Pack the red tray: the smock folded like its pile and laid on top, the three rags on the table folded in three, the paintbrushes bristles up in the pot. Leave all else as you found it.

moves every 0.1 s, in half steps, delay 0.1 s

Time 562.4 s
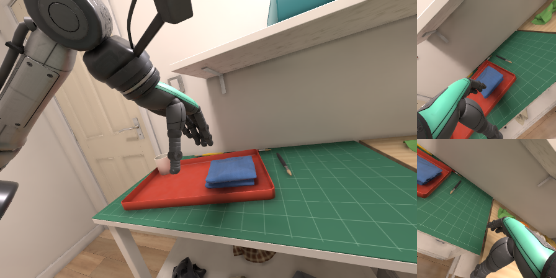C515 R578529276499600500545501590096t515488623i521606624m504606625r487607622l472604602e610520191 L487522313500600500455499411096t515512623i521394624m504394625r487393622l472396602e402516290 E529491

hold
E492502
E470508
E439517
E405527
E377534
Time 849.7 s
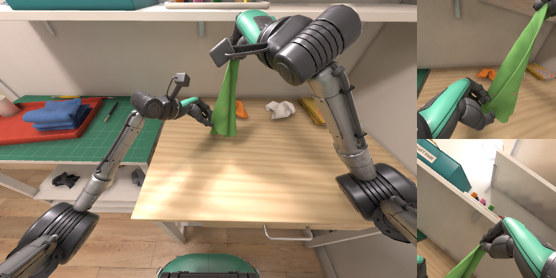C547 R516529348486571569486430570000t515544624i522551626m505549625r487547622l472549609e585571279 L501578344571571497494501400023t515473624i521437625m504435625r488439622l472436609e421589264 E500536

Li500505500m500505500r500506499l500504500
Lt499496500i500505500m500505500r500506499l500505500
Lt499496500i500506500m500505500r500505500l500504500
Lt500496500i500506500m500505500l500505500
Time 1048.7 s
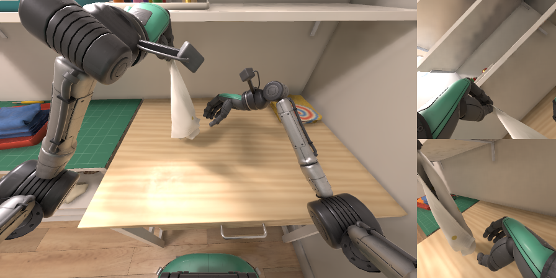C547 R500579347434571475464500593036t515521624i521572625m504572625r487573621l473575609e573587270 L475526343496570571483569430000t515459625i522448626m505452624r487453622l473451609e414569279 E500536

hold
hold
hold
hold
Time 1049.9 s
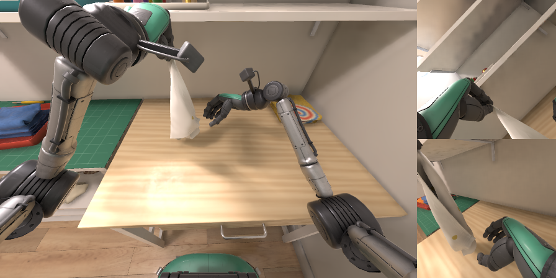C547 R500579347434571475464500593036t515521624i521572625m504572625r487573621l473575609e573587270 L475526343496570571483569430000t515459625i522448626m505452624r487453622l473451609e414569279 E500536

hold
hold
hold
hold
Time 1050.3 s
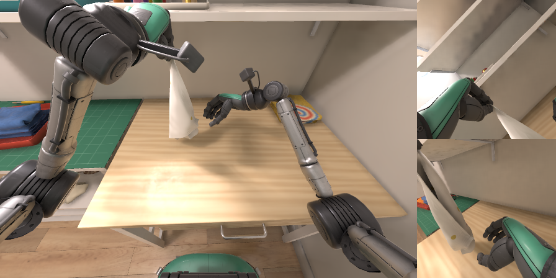C547 R500579347434571475464500593036t515521624i521572625m504572625r487573621l473575609e573587270 L475526343496570571483569430000t515459625i522448626m505452624r487453622l473451609e414569279 E500536

hold
hold
hold
hold
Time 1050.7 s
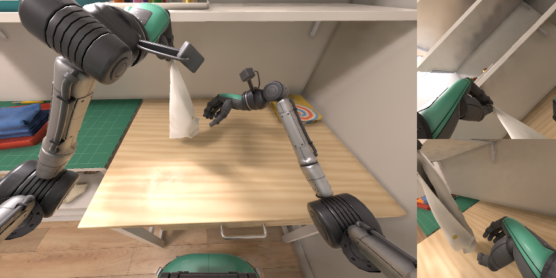C547 R500579347434571475464500593036t515521624i521572625m504572625r487573621l473575609e573587270 L475526343496570571483569430000t515459625i522448626m505452624r487453622l473451609e414569279 E500536

hold
hold
hold
hold
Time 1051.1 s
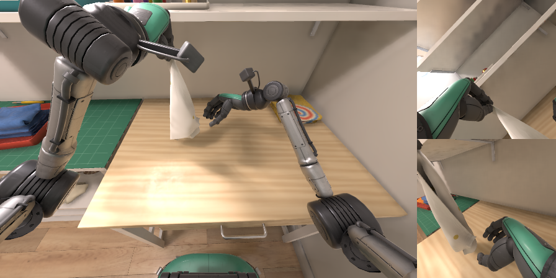C547 R500579347434571475464500593036t515521624i521572625m504572625r487573621l473575609e573587270 L475526343496570571483569430000t515459625i522448626m505452624r487453622l473451609e414569279 E500536

hold
R500498498498498502500 L498498502500510500500
R500498498498496504500t500501500r500499500l500499500 L498500504500522500500
R498496498498494504500t501505500i500498500m500499500 L496500504500528500500
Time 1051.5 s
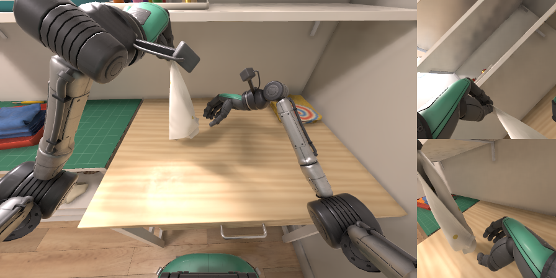C547 R500579346434570474463500593036t515521624i521572625m504572625r487573621l473575609e572587270 L475526343500570571479569431000t515459625i522448626m505452624r487453622l473451609e413569279 E500536

R498496498498494504500t500501500i500500501 L498500504500528500500
R500496498498496504500 L498498506500526500500
R500496500498496506500 L498500506500526500500
R500496500498494506500i500500499 L498500506500526500500
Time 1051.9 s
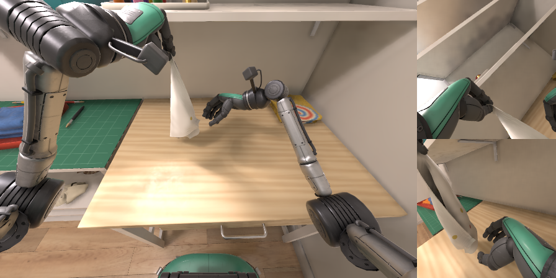C547 R500578346432567470459500591034t515523624i521572626m504571625r487572621l473574609e572587270 L475526345515571569465569437000t515459625i522448626m505452624r487453622l473451609e407571273 E500536

R500496498498494504500 L498500506500526500500
R500496498498496504500 L498498506500526500500
R500496498498496506500r500499500l500499500 L498498504500528498500
R500498498498494504500t500505499i500498500m500499500 L498500506500528498500e477492487
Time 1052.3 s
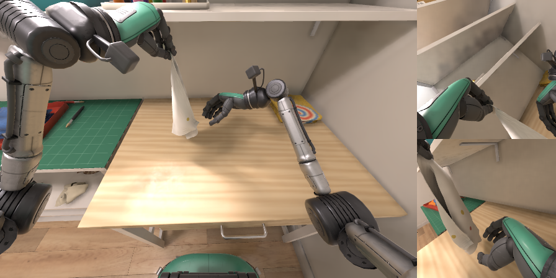C547 R500577346431564466456500590034t515522624i521571625m504571625r487572621l472574609e571586271 L476526346528571565453569445000t515459625i522448626m505452624r487453622l473451609e403571270 E500536

R498498498498494504500t500501500i500499500 L498498506500526500500
R498496498496494504500t500503500 L498498506500526500500
R500496498496494506500t500498500i500501500 L498498506500526500500
R500496498498494506500t500499500i500500501 L498500506502526500500
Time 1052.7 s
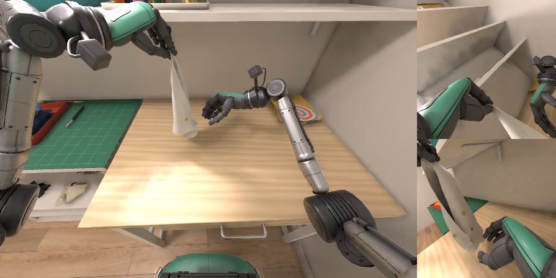C547 R499576345431561462452501588030t515525624i521570625m504570625r487571621l472573609e571586272 L476526347539571559445569453000t515459625i522448626m505452625r487453622l473451609e400569269 E500536

R500496498498496504500 L500500506502526500500
R500494498498496504500i500499500 L500500506500528500500
R500496498498496504500 L500498506500526500500
L500498504500516498500
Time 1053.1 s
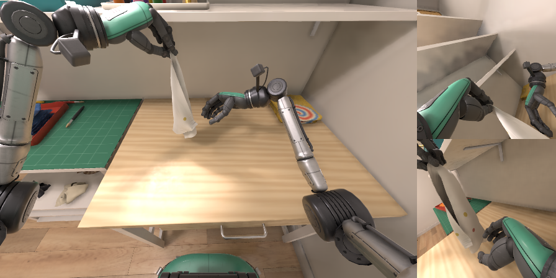C547 R499575345430558459449500586031t515524624i521570626m504570625r487571621l472573609e570586272 L476526348549571551436569465000t515459624i522448626m505451625r487453622l473451609e400568270 E500536

R500500500500498502500
R500498500
hold
hold
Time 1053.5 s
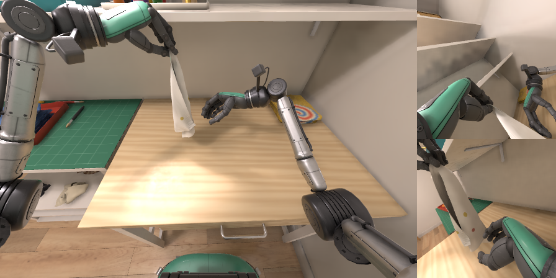C547 R499575345430557458448500586031t515524624i521570625m504570625r487571621l472573609e569585273 L476526348552570549436570468000t515459624i522448626m505451625r487453622l473451609e401568271 E500536

hold
hold
hold
hold
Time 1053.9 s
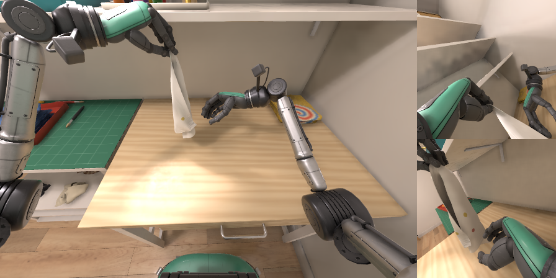C547 R499575345430557458448500586031t515524624i521570625m504570625r487571621l472573609e569585273 L476526348552570549436570468000t515459624i522448626m505451625r487453622l473451609e401568271 E500536

hold
hold
hold
hold
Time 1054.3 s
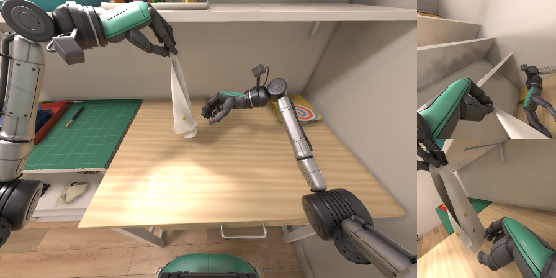C547 R499575345430557458448500586031t515524624i521570625m504570625r487571621l472573609e569585273 L476526348552570549436570468000t515459624i522448626m505451625r487453622l473451609e401568271 E500536

hold
hold
hold
hold
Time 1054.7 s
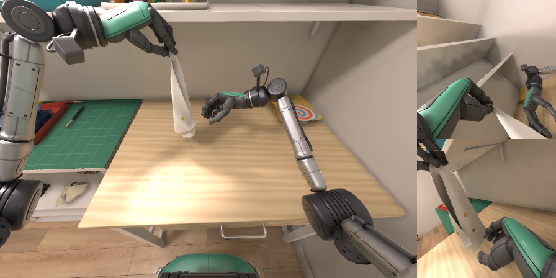C547 R499575345430557458448500586031t515524624i521570625m504570625r487571621l472573609e569585273 L476526348552570549436570468000t515459624i522448626m505451625r487453622l473451609e401568271 E500536

hold
hold
hold
hold
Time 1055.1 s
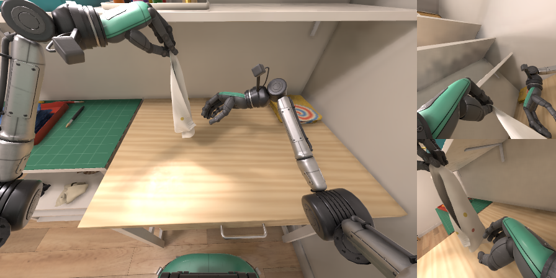C547 R499575345430557458448500586031t515524624i521570625m504570625r487571621l472573609e569585273 L476526348552570549436570468000t515459624i522448626m505451625r487453622l473451609e401568271 E500536

hold
hold
hold
hold
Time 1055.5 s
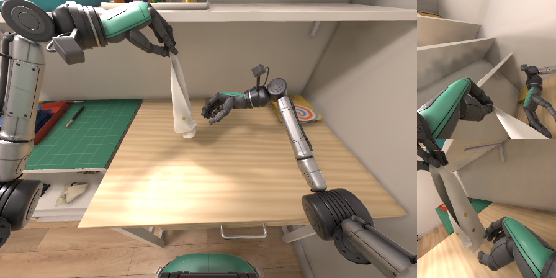C547 R499575345430557458448500586031t515524624i521570625m504570625r487571621l472573609e569585273 L476526348552570549436570468000t515459624i522448626m505451625r487453622l473451609e401568271 E500536

hold
hold
hold
hold
hold
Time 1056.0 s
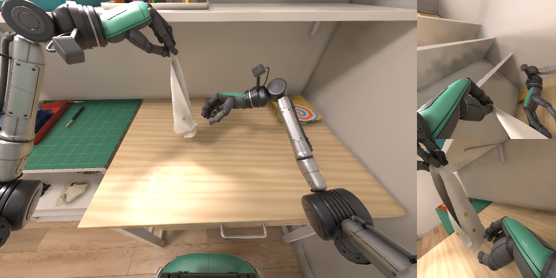C547 R499575345430557458448500586031t515524624i521570625m504570625r487571621l472573609e569585273 L476526348552570549436570468000t515459624i522448626m505451625r487453622l473451609e401568271 E500536

hold
hold
hold
hold
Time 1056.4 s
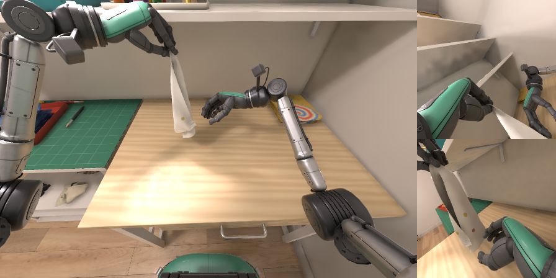C547 R499575345430557458448500586031t515524624i521570625m504570625r487571621l472573609e569585273 L476526348552570549436570468000t515459624i522448626m505451625r487453622l473451609e401568271 E500536

hold
hold
hold
R488496495498500502500t500501500i500499500r500498500l500498500
R476494491496502506500t501506499i500497499m500499499r500497500l500497500
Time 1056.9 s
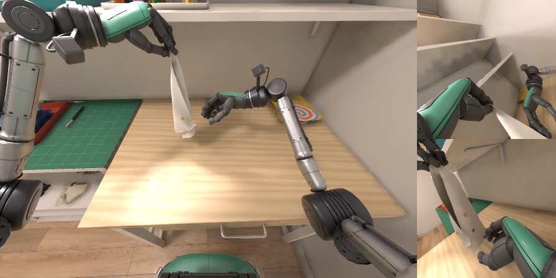C547 R498575344429557458448500586031t515524624i521570625m504570625r487571621l472573609e569586272 L476526348552570549436570468000t515459624i522448626m505451625r487453622l473451609e401568271 E500536

R469492488496502508500t500500501i500501500m499500500l500497500e498506494
R469492488496502508500t500505499i500497500m500498500r500498500l500498500e510502495
R471494487496502506500t500499501i500500501m500499501e506502496
R471494487496502506500t500503499i500499500m501500500
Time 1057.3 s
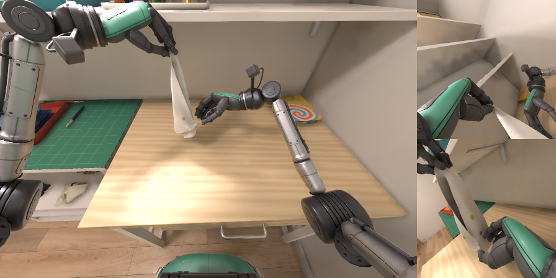C547 R492573341426552457450500586025t515528624i521567625m504569625r487568621l472570609e569586271 L476526348552570549436570468000t515459624i522448626m505451625r487453622l473451609e401568271 E500536

R471496487t501510498i500496499m500498499
R471500485t500501500i500498500m500499500r500498500l500497500
R471500485t500504499i500496499m500498500r500495500l500495500
R473500487t499494502i500502501m500499501r500500501l500501500e502502500
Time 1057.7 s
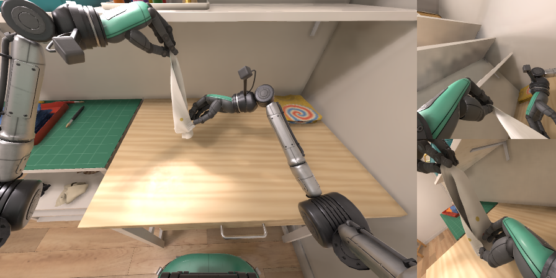C547 R487573339425550457450500587020t516532623i521565625m504568625r487566621l472568609e568588271 L476526348552570549436570468000t515459624i522448626m505451625r487453622l473451609e401568271 E500536

R482500491l500502500e506498502
Rr500503500
Rt500498500
hold
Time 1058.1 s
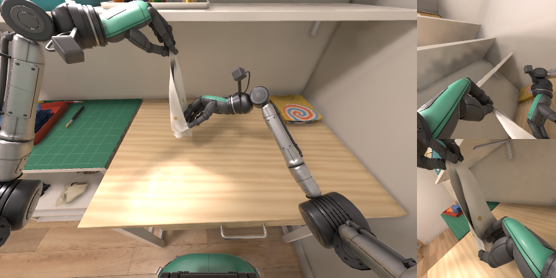C547 R484573337425550457450500587024t515528625i521567626m504567626r487567622l472569609e568588270 L476526348552570549436570468000t515459624i522448626m505451625r487453622l473451609e401568271 E500536

hold
hold
hold
hold
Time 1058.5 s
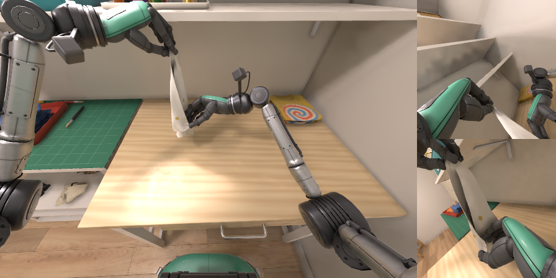C547 R484573337425550457450500587025t515527624i521567626m504567626r487567621l472569609e568588270 L476526348552570549436570468000t515459624i522448626m505451625r487453622l473451609e401568271 E500536

hold
hold
hold
hold
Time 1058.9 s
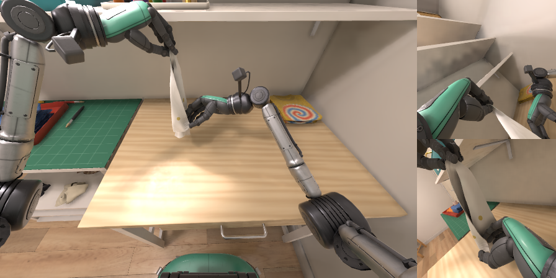C547 R484573337425550457450500587025t515527624i521567626m504567626r487567621l472569609e568588270 L476526348552570549436570468000t515459624i522448626m505451625r487453622l473451609e401568271 E500536

hold
hold
hold
hold
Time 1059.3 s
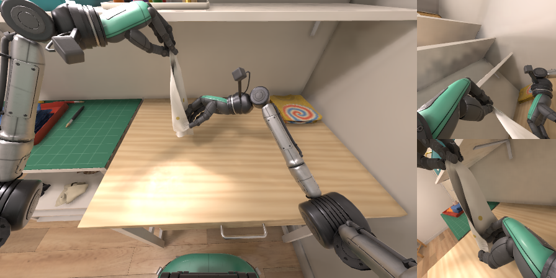C547 R484573337425550457450500587025t515527624i521567626m504567626r487567621l472569609e568588270 L476526348552570549436570468000t515459624i522448626m505451625r487453622l473451609e401568271 E500536

hold
hold
hold
hold
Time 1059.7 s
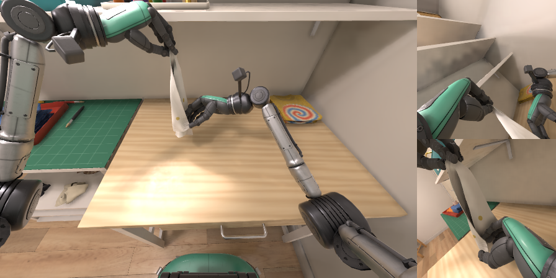C547 R484573337425550457450500587025t515527624i521567626m504567626r487567621l472569609e568588270 L476526348552570549436570468000t515459624i522448626m505451625r487453622l473451609e401568271 E500536

hold
hold
hold
R500500492500506500500
R499502486500512500500
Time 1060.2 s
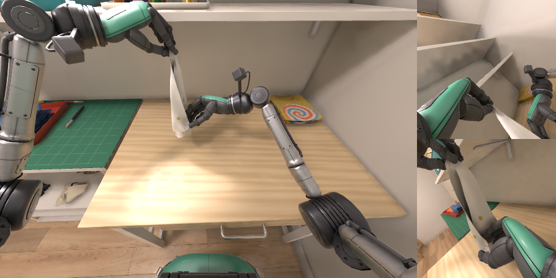C547 R484573337425550457450500587025t515527624i521567626m504567626r487567621l472569609e568588270 L476526348552570549436570468000t515459624i522448626m505451625r487453622l473451609e401568271 E500536

R499504482500514500500
R497502482500516500500
R497504482500516500500
R497502484500514500500
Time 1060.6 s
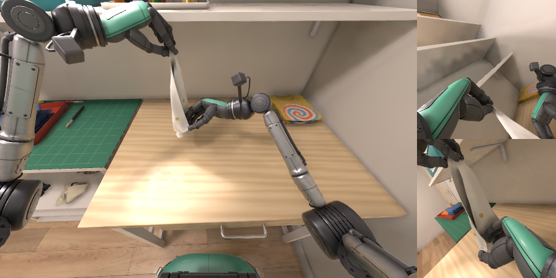C547 R483574334421550466461500592025t515527624i521567626m504567626r487567621l472569609e571592264 L476526348552570549436570468000t515459624i522448626m505451625r487453622l473451609e401568271 E500536

R497502484500514500500
R497502484500514502500
R499502488
R500500496500504500500
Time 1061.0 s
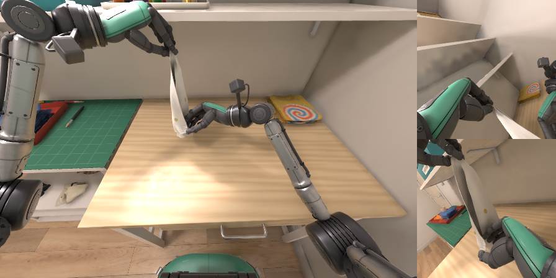C547 R483575331417550474470500595025t515527624i521567626m504567626r487567621l472569609e571595259 L476526348552570549436570468000t515459624i522448626m505451625r487453622l473451609e401568271 E500536

hold
hold
hold
hold
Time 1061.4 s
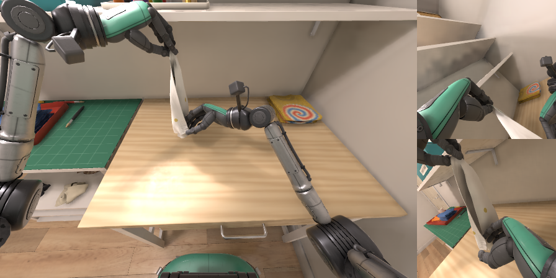C547 R483575331417550475471500596025t515527624i521567626m504567626r487567621l472569609e571595259 L476526348552570549436570468000t515459624i522448626m505451625r487453622l473451609e401568271 E500536

hold
hold
hold
hold
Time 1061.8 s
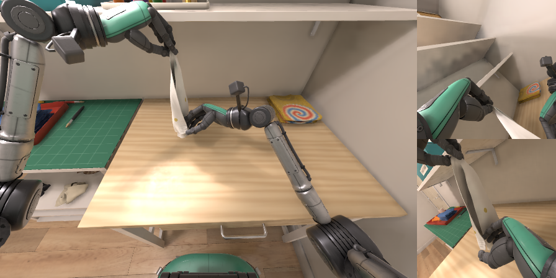C547 R483575331417550475471500596025t515527624i521567626m504567626r487567621l472569609e571595259 L476526348552570549436570468000t515459624i522448626m505451625r487453622l473451609e401568271 E500536

hold
hold
hold
hold
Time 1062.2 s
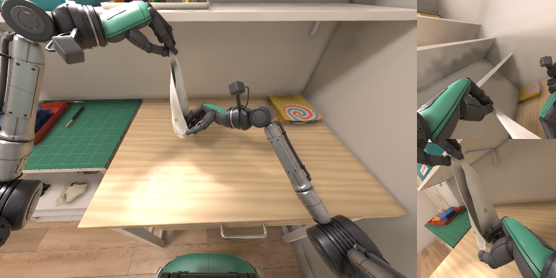C547 R483575331417550475471500596025t515527624i521567626m504567626r487567621l472569609e571595259 L476526348552570549436570468000t515459624i522448626m505451625r487453622l473451609e401568271 E500536

hold
hold
hold
hold
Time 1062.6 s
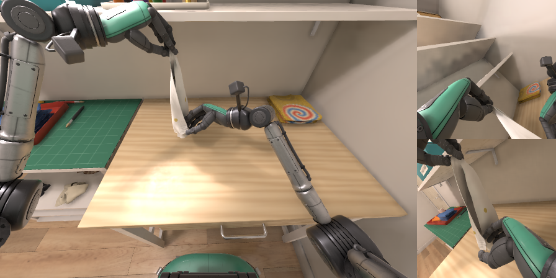C547 R483575331417550475471500596025t515527624i521567626m504567626r487567621l472569609e571595259 L476526348552570549436570468000t515459624i522448626m505451625r487453622l473451609e401568271 E500536

hold
R494500498
R488500499
R486500499
R486502501
